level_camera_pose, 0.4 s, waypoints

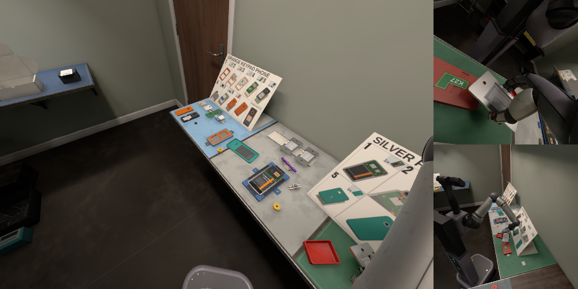R 407 505 33, 0 100 -2, -98 0 -20, 53, tips 13 6 104, 20 72 106, 5 72 105, -8 36 47. Base. Camera 588, 0 73 68, 100 0 0
R602626258500600498402500480053t500500500i500500500m500500500r500500500 B500500500

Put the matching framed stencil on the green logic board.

R609629239501600498414500449039t501516499i499491500m501493499r500499501
